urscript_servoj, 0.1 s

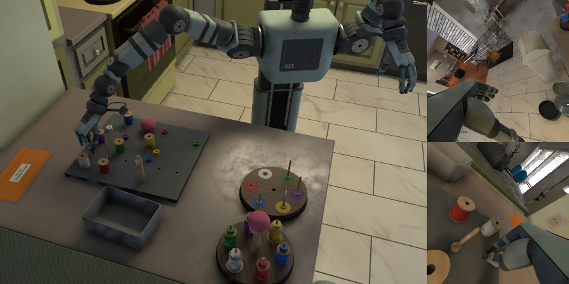R joints 146 46 -55 74 -19 -12 -4, 383 -729 45, 7 0 -100, 67 -74 5, 0, tips 13 31 105, 14 46 106, 6 37 61, -8 34 54. L joints 169 23 49 111 67 -28 2, 446 166 280, 0 0 -100, -96 -29 0, 81, tips 13 10 103, 18 -89 104, 3 -89 105, -11 -90 102. Torso joints 717. Base. Camera 1383 -436 910, -75 7 -66, 9 100 0
servoj([2.5517, 0.8024, -0.9527, 1.2882, -0.3312, -0.2109, -0.0721]) # right
rq_move(255) # right
set_thumb([0.013, 0.031, 0.105]) # right
set_index([0.014, 0.046, 0.106]) # right
set_middle([0.006, 0.037, 0.061]) # right
set_ring([-0.008, 0.034, 0.054]) # right
servoj([2.9544, 0.3943, 0.8495, 1.9434, 1.1647, -0.4810, 0.0276]) # left
rq_move(0) # left
set_thumb([0.013, 0.010, 0.103]) # left
set_index([0.018, -0.089, 0.104]) # left
set_middle([0.003, -0.089, 0.105]) # left
set_ring([-0.011, -0.090, 0.102]) # left
set_torso([0.717])
set_base([0.000, 0.000, 0.0000])

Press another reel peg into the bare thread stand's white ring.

servoj([2.6290, 0.7333, -1.0060, 1.3115, -0.3533, -0.2788, -0.0729]) # right
set_thumb([0.013, 0.033, 0.104]) # right
set_index([0.015, 0.043, 0.105]) # right
set_middle([0.006, 0.037, 0.060]) # right
set_ring([-0.008, 0.034, 0.053]) # right
servoj([2.9552, 0.3964, 0.8488, 1.9446, 1.1646, -0.4804, 0.0271]) # left
